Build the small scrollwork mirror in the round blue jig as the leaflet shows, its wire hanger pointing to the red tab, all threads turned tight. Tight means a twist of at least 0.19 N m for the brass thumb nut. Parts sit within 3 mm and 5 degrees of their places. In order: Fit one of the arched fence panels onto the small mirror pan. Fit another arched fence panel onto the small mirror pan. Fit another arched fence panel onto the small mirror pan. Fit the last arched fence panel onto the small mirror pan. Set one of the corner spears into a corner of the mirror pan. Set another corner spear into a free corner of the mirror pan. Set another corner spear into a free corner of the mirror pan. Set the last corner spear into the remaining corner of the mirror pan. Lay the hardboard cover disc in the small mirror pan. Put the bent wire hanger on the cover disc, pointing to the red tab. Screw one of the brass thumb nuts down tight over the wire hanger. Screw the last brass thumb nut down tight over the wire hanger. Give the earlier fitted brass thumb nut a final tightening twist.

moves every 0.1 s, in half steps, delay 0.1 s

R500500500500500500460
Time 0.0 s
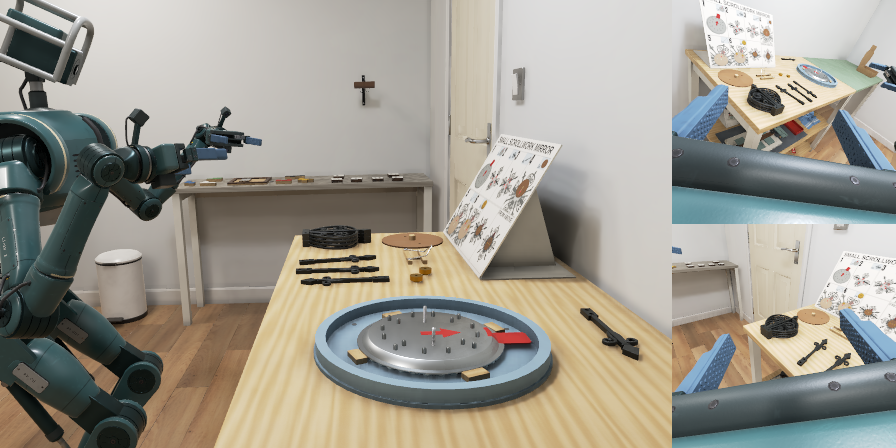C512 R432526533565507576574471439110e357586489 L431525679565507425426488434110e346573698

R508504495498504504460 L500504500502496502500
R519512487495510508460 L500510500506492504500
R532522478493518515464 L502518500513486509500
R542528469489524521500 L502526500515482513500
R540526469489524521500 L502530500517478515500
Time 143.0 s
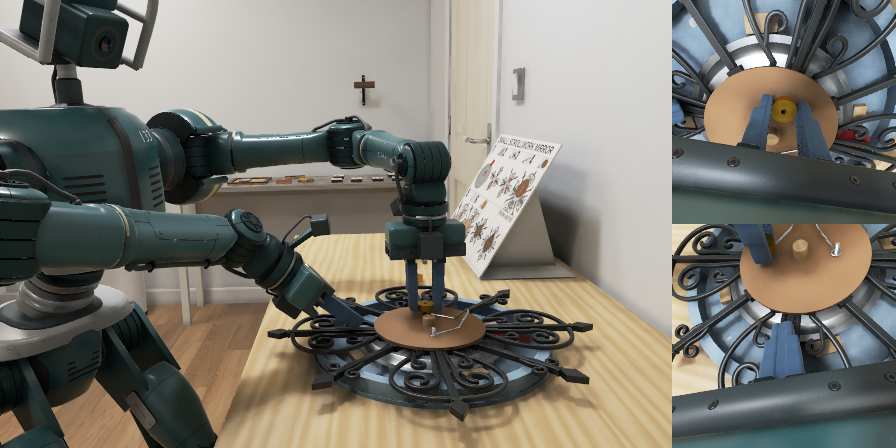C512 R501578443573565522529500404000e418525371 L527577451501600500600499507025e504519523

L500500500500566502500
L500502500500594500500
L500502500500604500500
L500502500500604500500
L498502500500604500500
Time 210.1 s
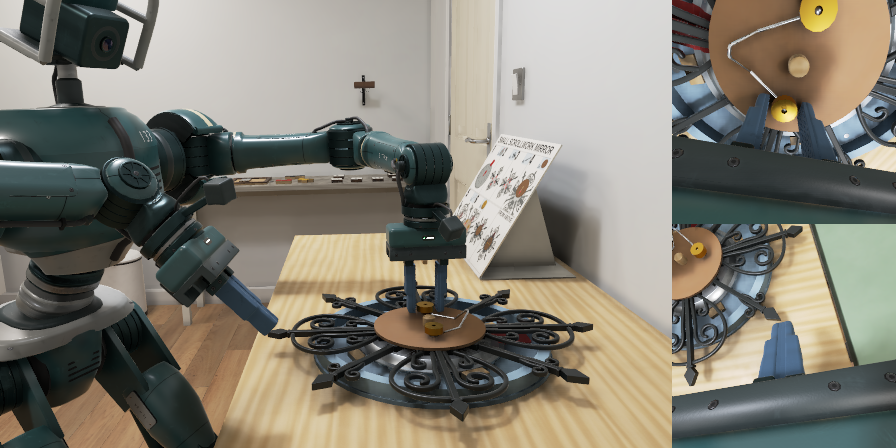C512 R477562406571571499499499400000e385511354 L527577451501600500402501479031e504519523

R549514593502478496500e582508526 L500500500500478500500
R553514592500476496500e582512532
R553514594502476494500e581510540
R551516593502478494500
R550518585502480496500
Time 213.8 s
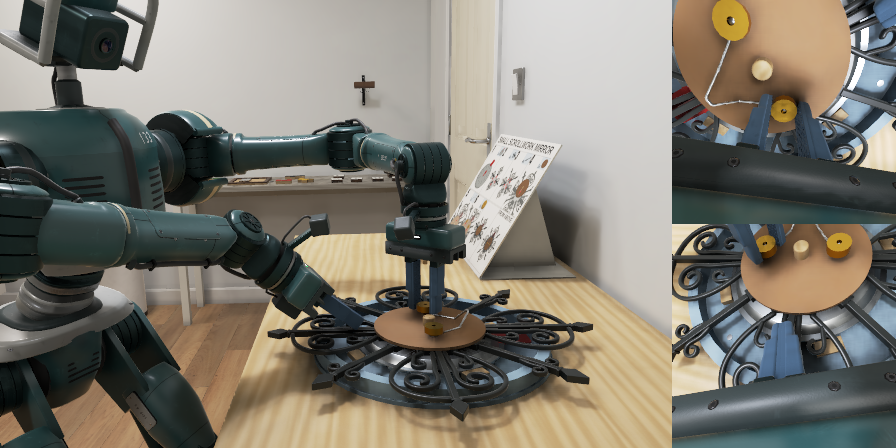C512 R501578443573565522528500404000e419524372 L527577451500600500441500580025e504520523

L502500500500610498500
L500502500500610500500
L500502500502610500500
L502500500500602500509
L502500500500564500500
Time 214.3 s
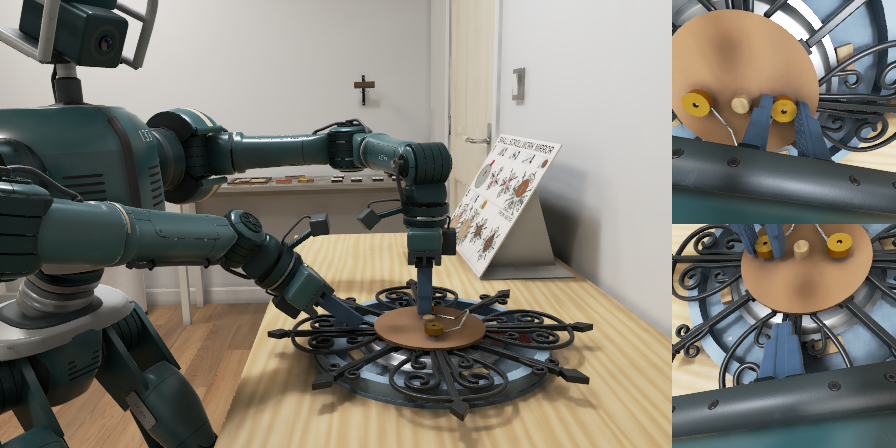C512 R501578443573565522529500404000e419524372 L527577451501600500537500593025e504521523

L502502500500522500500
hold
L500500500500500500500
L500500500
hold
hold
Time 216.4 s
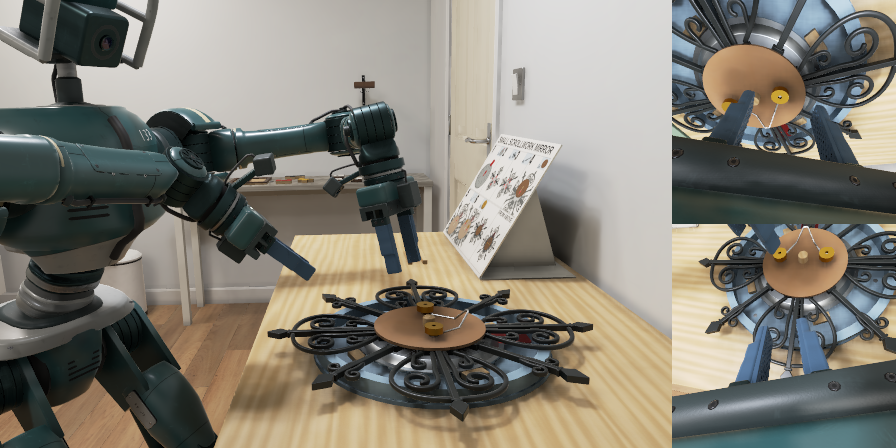C512 R480556441573566521528499404036e406507364 L519559457525595482554501584060e501513544

L470464522482500477500e484490551
L475474516487500481500e487494539
L483480511491500487500e492502525
Le497500510
L498498502
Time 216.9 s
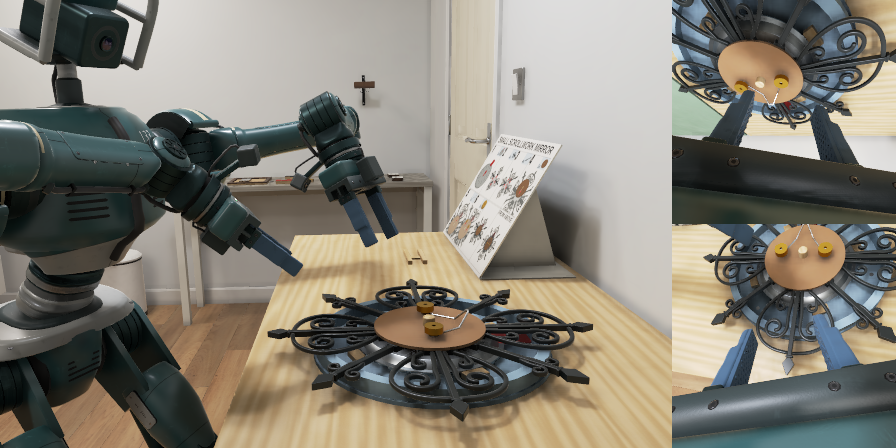C512 R478554441572566521528500404060e405506363 L512551462541586470555503584060e498512553

hold
hold
hold
hold
hold
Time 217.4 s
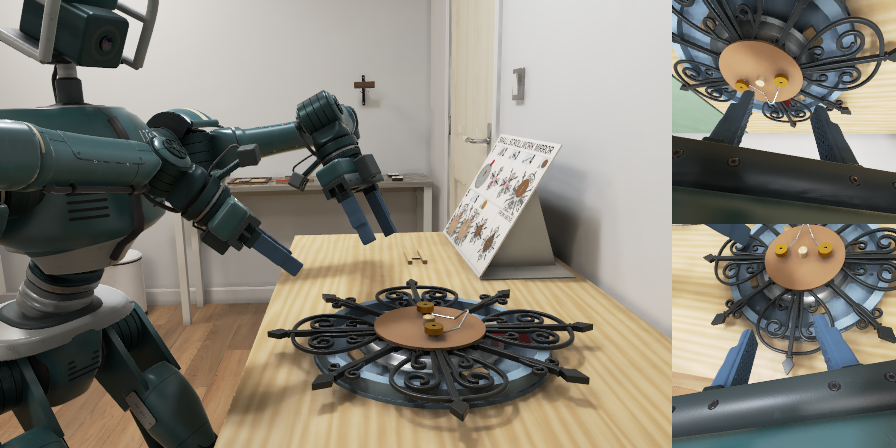C512 R478554441572566521528500404060e405506363 L512552462540587470554503584060e498512553

hold
hold
hold
hold
hold
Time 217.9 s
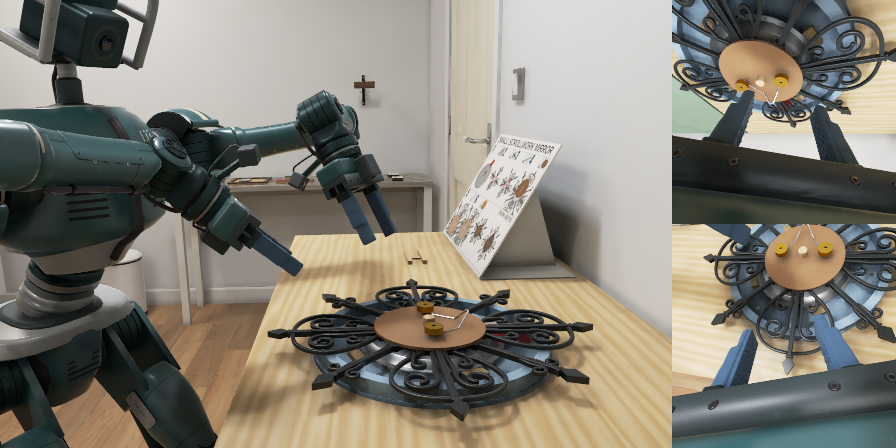C512 R478554441572566521528500404060e405507363 L512552462540587470554503584060e498512553

done
